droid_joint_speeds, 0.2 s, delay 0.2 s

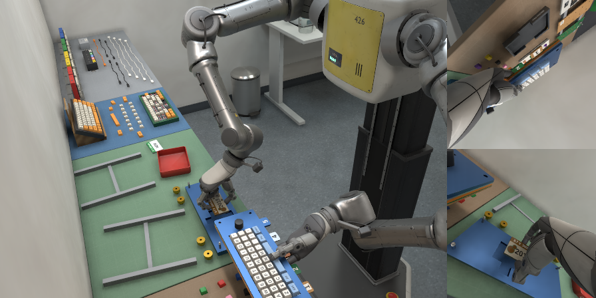R joints 89 18 -113 94 -137 63 -58, 557 15 57, 0 0 -100, 100 -5 0, 26, tips 15 21 122, 17 78 124, 7 48 70, -11 45 62. L joints 33 65 -97 112 -59 -77 -49, 531 310 184, 87 -2 50, -50 0 87, 32, tips 26 -86 118, 33 -130 124, 6 -139 131, -22 -131 126. Torso joints 849. Base. Camera 826 830 854, -29 -77 -57, -92 39 -7

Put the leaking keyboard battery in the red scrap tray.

[-0.11, 0.27, 0.04, 0.02, 0.28, 0.40, 0.49, 0.90, 0.000, 0.000, 0.000, 0.000, 0.000, 0.000, 0.000, 0.000, 0.000, 0.000, 0.000, 0.000, 0.00, 0.00, 0.00, 0.00, 0.00, 0.00, 0.00, 0.84, 0.000, 0.000, 0.000, 0.000, 0.000, 0.000, 0.000, 0.000, 0.000, 0.000, 0.000, 0.000, 0.000, 0.000, 0.000, 0.00]
